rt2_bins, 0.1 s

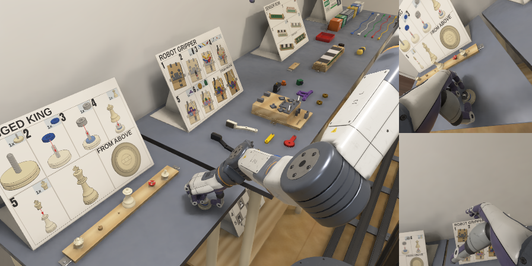R 576 -46 492, 39 65 -66, 91 -39 15, 96, tips 15 -12 123, 21 106 124, 4 106 125, -13 107 122, -28 104 102. L 431 340 11, 0 0 -100, -97 -24 0, 21, tips 16 -22 107, 17 -72 108, 6 -44 70, -10 -41 61, -22 -39 55. Camera 81 928 719, 44 -69 -57, -83 -56 3

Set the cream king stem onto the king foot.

0 128 128 128 128 128 128 0 128 128 128 128 128 128 128 128 128 128 128 128 128 128 128 128 128 130 128 128 128 201 128 128 128 128 128 128 128 128 128 128 128 128 128 128 128
